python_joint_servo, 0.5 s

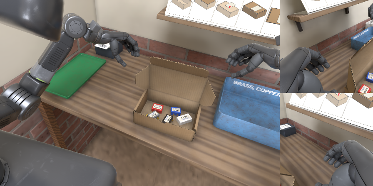R joints 80 62 -51 71 111 -66 -1, 594 -359 248, 4 58 -82, 96 22 20, 49, tips 15 15 124, 21 79 125, 4 79 125, -12 79 122, -28 82 109. L joints 63 12 -26 89 58 -77 18, 587 -3 212, -3 -53 -85, -84 47 -27, 49, tips 15 -15 125, 21 -79 126, 4 -79 125, -13 -79 122, -28 -81 109. Torso joints 231. Base. Camera -12 -194 614, 72 17 -68, 27 -96 4
right.servo_j([1.403, 1.078, -0.883, 1.247, 1.929, -1.155, -0.021])
right.gripper.move(0.049)
right.move_thumb(0.015, 0.015, 0.124)
right.move_index(0.021, 0.079, 0.125)
right.move_middle(0.004, 0.079, 0.125)
right.move_ring(-0.012, 0.079, 0.122)
right.move_little(-0.028, 0.082, 0.109)
left.servo_j([1.092, 0.217, -0.454, 1.554, 1.013, -1.342, 0.306])
left.gripper.move(0.049)
left.move_thumb(0.015, -0.015, 0.125)
left.move_index(0.021, -0.079, 0.126)
left.move_middle(0.004, -0.079, 0.125)
left.move_ring(-0.013, -0.079, 0.122)
left.move_little(-0.028, -0.081, 0.109)
torso.move(0.231)
base.move(0.000, 0.000, 0.000)

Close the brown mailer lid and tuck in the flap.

right.servo_j([1.351, 1.052, -0.893, 1.146, 2.053, -1.129, -0.095])
right.move_little(-0.027, 0.082, 0.109)
left.servo_j([1.177, 0.224, -0.519, 1.384, 1.079, -1.211, 0.504])
left.move_little(-0.027, -0.081, 0.109)
